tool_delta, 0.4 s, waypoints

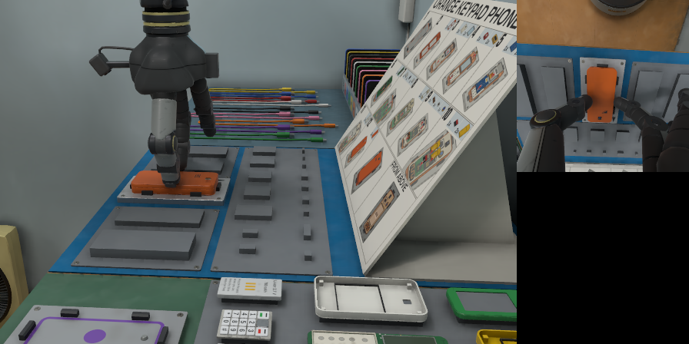R -115 250 698, 1 100 0, 6 0 100, 36, tips 0 -30 176, 30 123 158, 0 29 178, -30 125 157. Camera 293, 0 35 94, 100 0 0

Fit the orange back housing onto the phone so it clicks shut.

R500500498500500500499t500500500i500501500m500501500r500501499
